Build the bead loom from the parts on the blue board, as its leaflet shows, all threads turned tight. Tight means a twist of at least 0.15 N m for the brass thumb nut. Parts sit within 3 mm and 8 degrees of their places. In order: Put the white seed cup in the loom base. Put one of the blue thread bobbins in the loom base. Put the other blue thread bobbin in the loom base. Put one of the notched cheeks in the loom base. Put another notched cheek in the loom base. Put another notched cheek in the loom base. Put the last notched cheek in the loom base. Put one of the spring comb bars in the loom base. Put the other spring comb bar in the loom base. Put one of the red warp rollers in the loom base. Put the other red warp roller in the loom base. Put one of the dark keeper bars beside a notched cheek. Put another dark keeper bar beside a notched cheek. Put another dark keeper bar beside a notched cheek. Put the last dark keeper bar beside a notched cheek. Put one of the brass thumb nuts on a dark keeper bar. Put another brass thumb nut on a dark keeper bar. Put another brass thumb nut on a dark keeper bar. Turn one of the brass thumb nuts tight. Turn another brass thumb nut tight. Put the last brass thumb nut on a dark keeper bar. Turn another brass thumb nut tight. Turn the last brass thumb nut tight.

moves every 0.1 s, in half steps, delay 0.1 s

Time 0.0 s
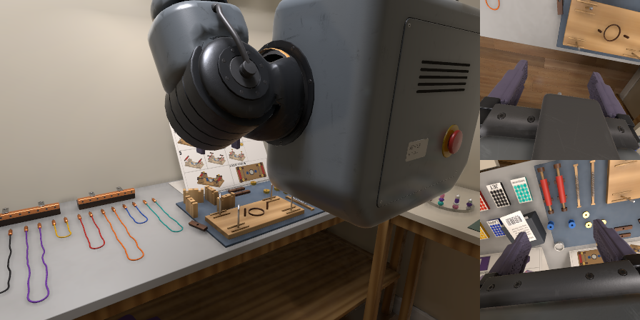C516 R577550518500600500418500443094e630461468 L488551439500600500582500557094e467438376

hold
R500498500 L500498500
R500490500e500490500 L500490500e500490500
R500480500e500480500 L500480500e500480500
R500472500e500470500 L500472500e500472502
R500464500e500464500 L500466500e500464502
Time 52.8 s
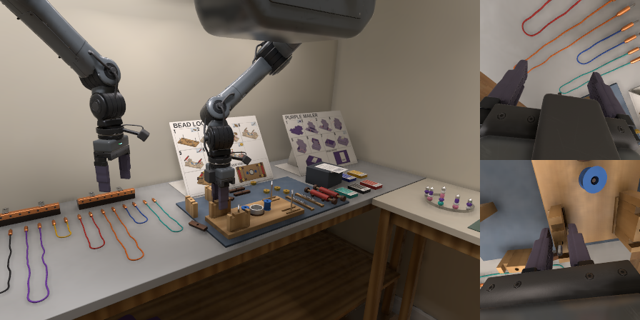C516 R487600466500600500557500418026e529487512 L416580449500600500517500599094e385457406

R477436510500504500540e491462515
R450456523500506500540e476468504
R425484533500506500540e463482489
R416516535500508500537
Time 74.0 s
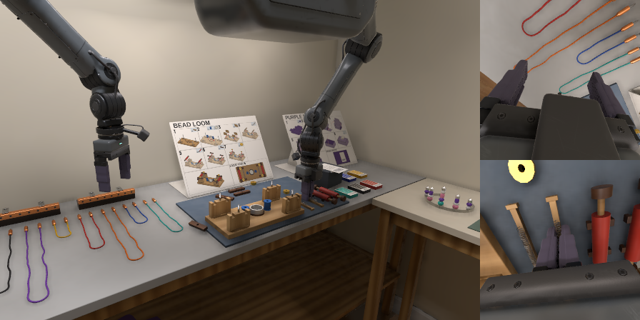C516 R565614507500600500582500557007e603479515 L416580449500600500517500599094e385457407

R496450498498500502500
R483432490495500506500
R468424477493500509500
R451428465491500511500
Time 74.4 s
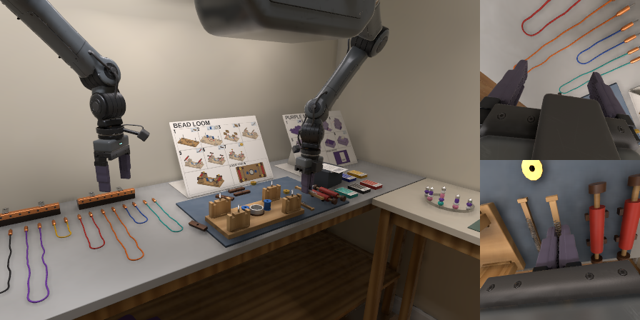C516 R562602506497600498582504557007e610470514 L416580449500600500517500599094e385457407

R440438458491500513500
R428450451491500513500
R425462447491500511500e479502514
R421476445491500511500e466512519
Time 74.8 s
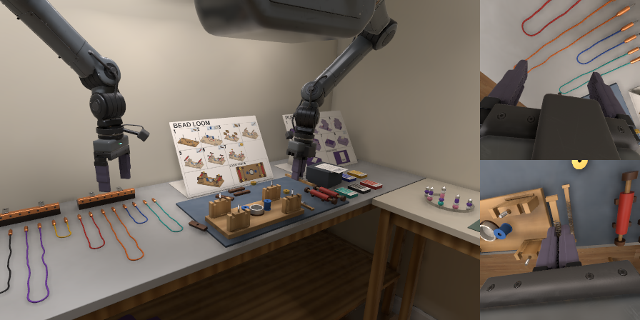C516 R549589496487599491581515556007e610468515 L416580449500600500517500599094e385457407

R423488447493502511500e460520518
R440508456493502509500
R457524468495500508500
R477534484
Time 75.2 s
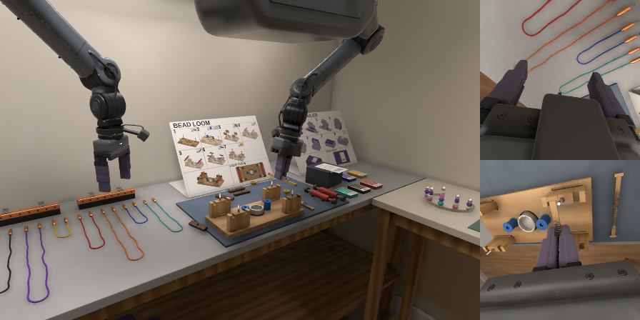C516 R534589486480597486580524554007e602474518 L416579449500600500517500599094e385457407

R492534495498500502500
R500520500
hold
hold
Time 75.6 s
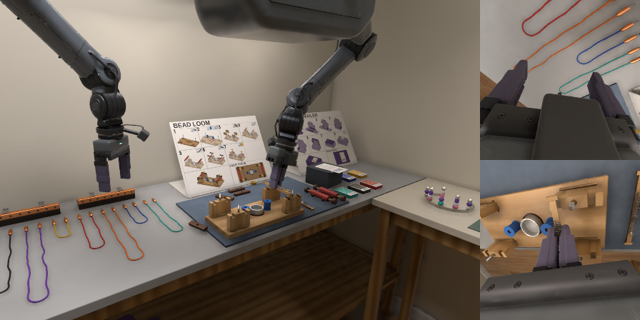C516 R532594484478597485580526554007e599477518 L416579449500600500517500599094e385457407

R500500502
R500502502
R500508500
R500514500
R500512500
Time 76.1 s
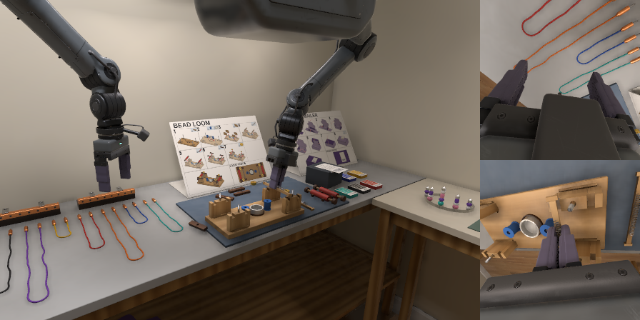C516 R532596484478597485580526554007e599478518 L416580449500600500517500599094e385457407

R500506500
R502504500
R504502502502500498500
R502504500509500489500
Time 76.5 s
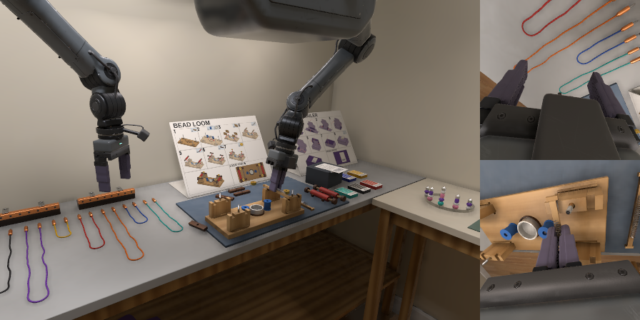C516 R532597485479597485580526554007e598479518 L416580449500600500517500599094e385457407

R500508498516500477500
R500510500519500472500
R498510502518500474500
R498506502512500483500
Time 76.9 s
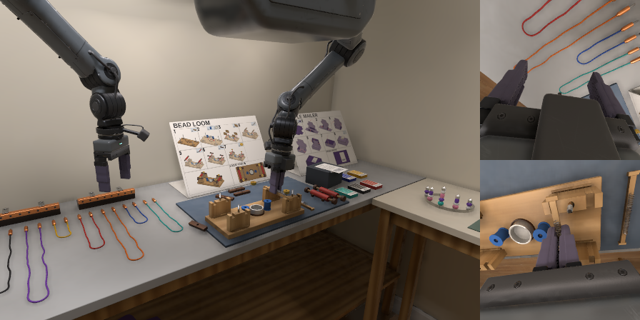C516 R532599484495600497583506556007e585484520 L416580449500600500517500599094e385457407

hold
hold
hold
hold
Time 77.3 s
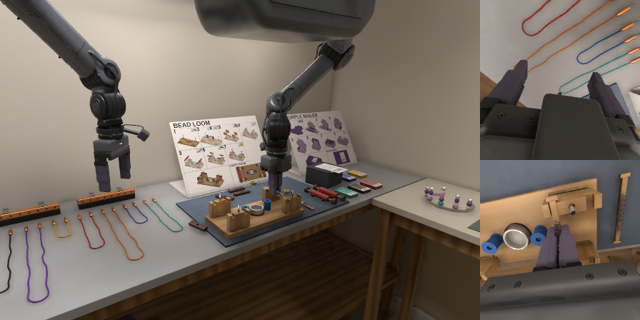C516 R532599485500600500583500556007e583485520 L416580449500600500517500599094e385457407

R500500500500500500510
hold
hold
hold
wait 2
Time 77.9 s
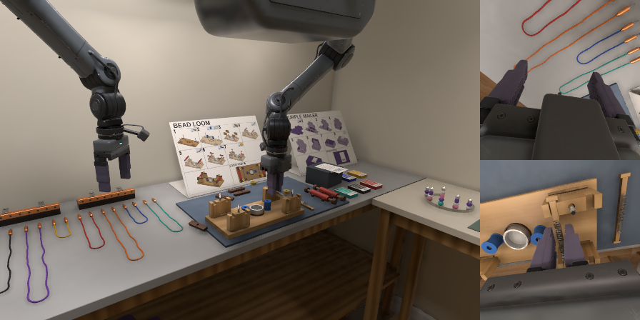C516 R532599485500600500583500556017e583485520 L416580449500600500517500599094e385457407

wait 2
R504476502
R509452507500500500505e519468510
R526450518e535458509
R543466530500500500509
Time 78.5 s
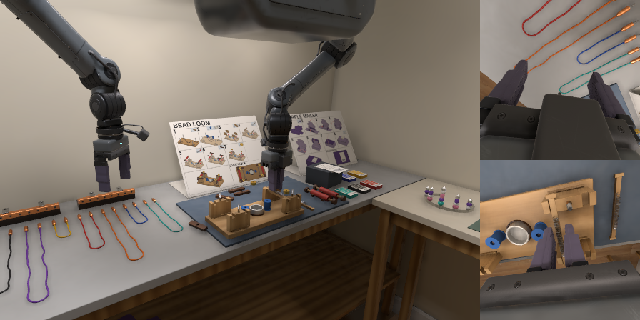C516 R533593486500600500583500556017e587479521 L416579449500600500517500599094e385457407

R561498540
R568528548
R566550546498498500500
R557558539
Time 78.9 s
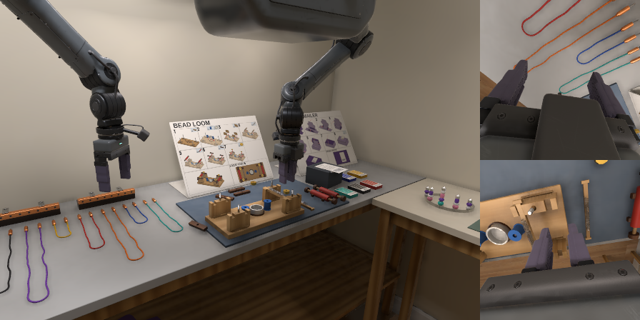C516 R547594495500600500583500556026e600475518 L416580449500600500517500599094e385457406

R540552528
R525538516
R511520507
hold
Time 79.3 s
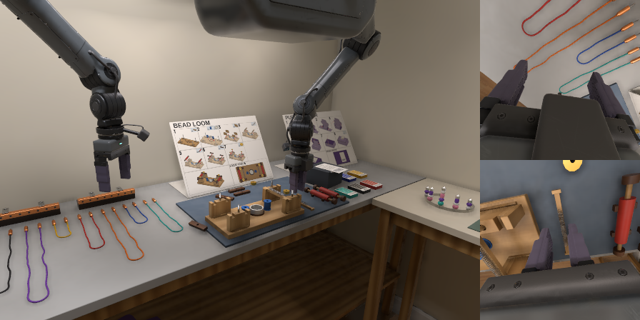C516 R555604500500600499582500557026e602477517 L416579449500600500517500599094e385457407

hold
hold
R500522500
R500542500
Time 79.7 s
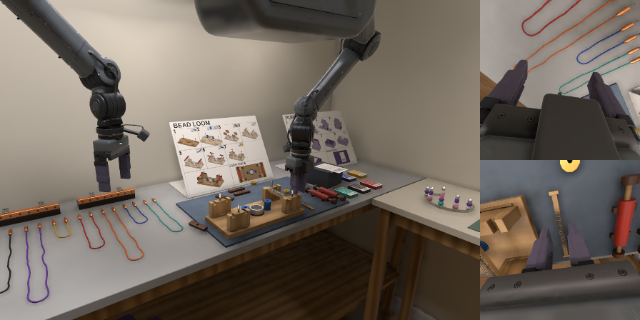C516 R555606501500600500582500557026e601478517 L416580449500600500517500599094e385457407

R498544498e474526502
R498534502502500500500e476520502
R500520502
R502506498
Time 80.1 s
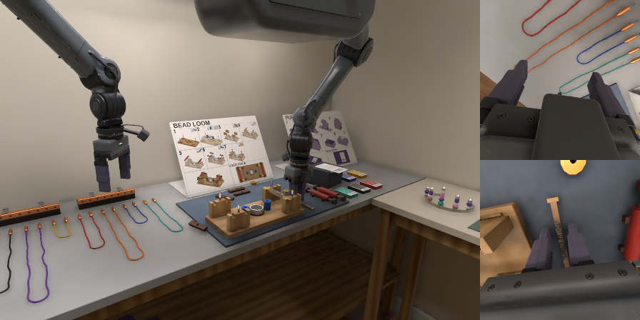C516 R555614501500600500582500557026e597482517 L416579449500600500517500599094e385457407

hold
R500500500500500500493
R500500500
R500500500500500500493
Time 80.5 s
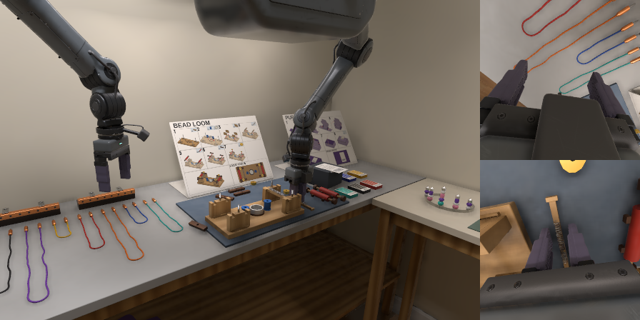C516 R555614500500600500582500557024e597482517 L416580449500600500517500599094e385457407

hold
R500500502500500500493
hold
R500500500500500500495
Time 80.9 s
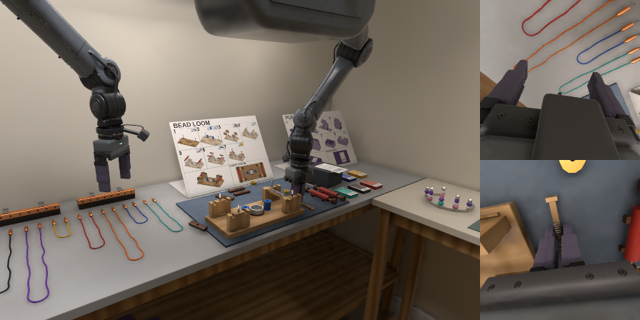C516 R555614501500600500582500557012e597482517 L416580449500600500517500599094e385457407

hold
R500500498500500500497
hold
hold
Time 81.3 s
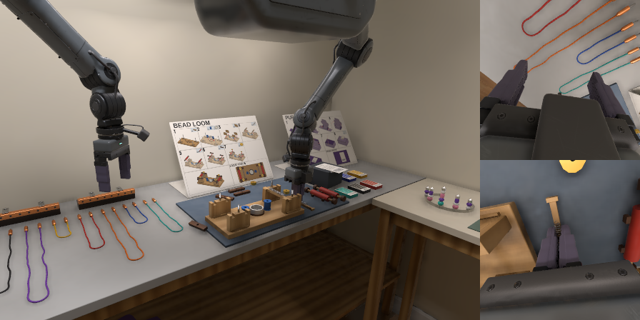C516 R555614500500600500582500557007e597482517 L416580449500600500517500599094e385457407

hold
R498472500
R496444498498500502500
R487422493498500504500
R472412481495500506500
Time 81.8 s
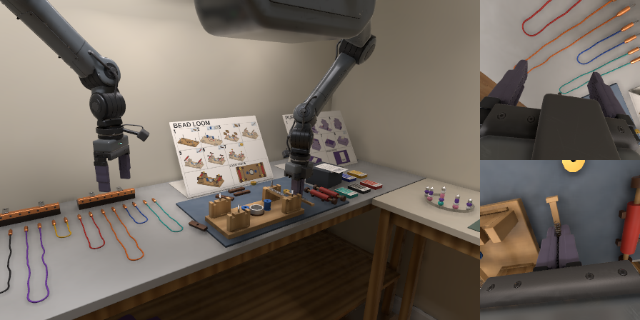C516 R554606500499600499582501557007e602476517 L416579449500600500517500599094e385457407

R449420467493500507500
R434436454493500509500
R421454445493500509500e462504517
R415470442493500507500e442518521
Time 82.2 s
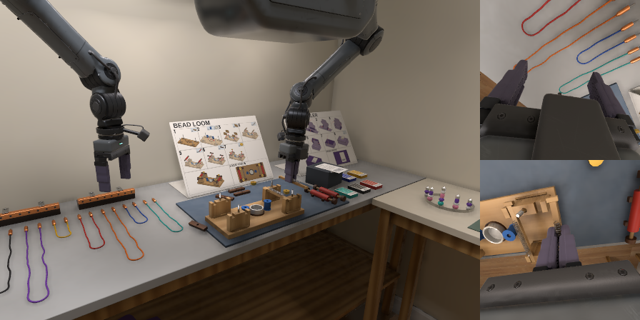C516 R542589492493600495582509557007e601473519 L416580449500600500517500599094e385457407

R411484442495498508500e432530518
R411494438493498509500e428534514
R413502438493500509500e425538507
R411506440493500509500e422542501
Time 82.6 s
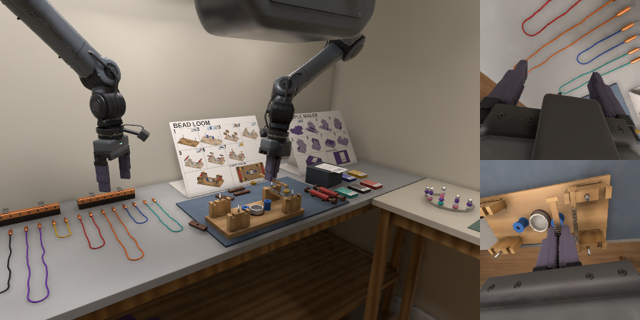C516 R523586478486599490581517557007e585480522 L416580449500600500517500599094e385457407

R411512438493500507500e420544495
R415514440495500508500e421544489
R424514449495500508500e433536486
R441516460
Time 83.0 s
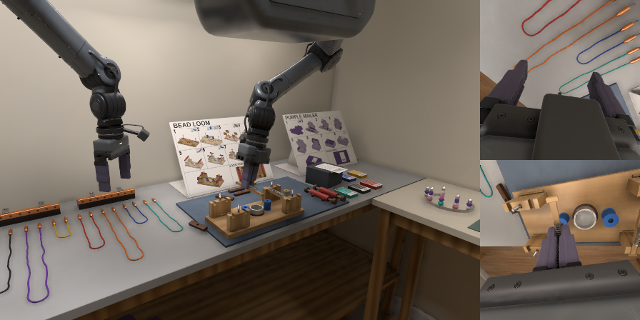C516 R503589465480597486579524556007e568489520 L416580449500600500517500599094e385457407

R468522479500500502500
R489528493500500502500
R502520498
R500506500
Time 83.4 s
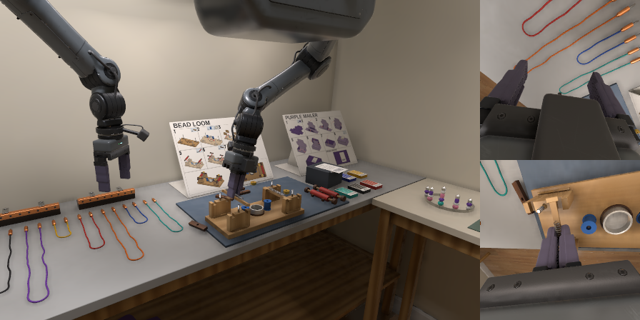C516 R498594461479597485579526555007e563493517 L416580449500600500517500599094e385457407

hold
hold
R500506500
R500514500
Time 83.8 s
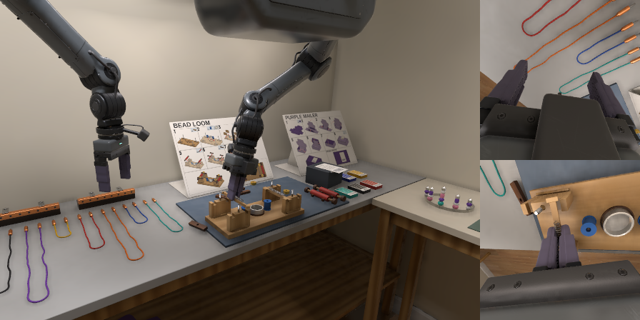C516 R497595461479597485579526555007e563494517 L416580449500600500517500599094e385457407

R500514498
hold
R502502502
R504502504502500498500
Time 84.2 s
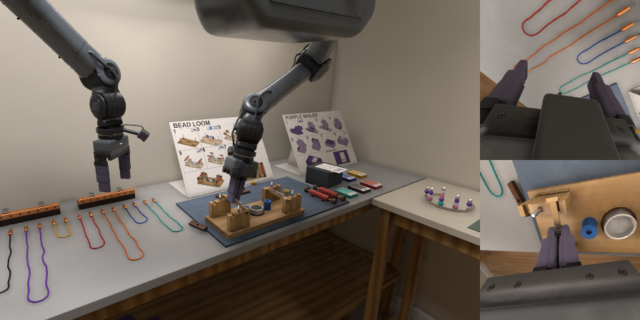C516 R497597461479597485579526555007e563494517 L416579449500600500517500599094e385457407

R504506502509500489500
R500508500516500477500
R500510500519500472500
R498510500518500474500
